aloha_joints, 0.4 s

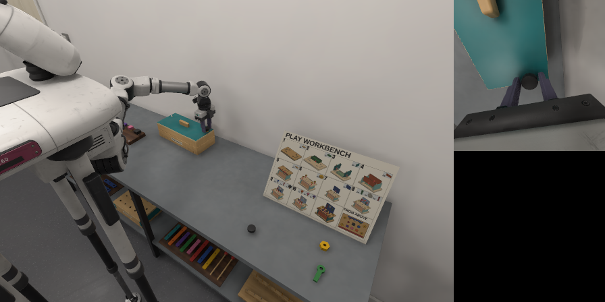R joints -47 107 105 88 72 76 -124, 806 52 937, 0 -1 -100, 100 -3 0, 37. Torso joints 656. Base. Camera -51 -714 1651, 64 47 -61, 58 -81 -3
[-0.829, 1.866, 1.826, 1.529, 1.254, 1.334, -2.167, 0.34, 0.656, 0.000, 0.000, 0.000]

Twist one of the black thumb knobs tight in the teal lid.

[-0.829, 1.866, 1.826, 1.531, 1.254, 1.333, -2.164, 0.20, 0.656, 0.000, 0.000, 0.000]
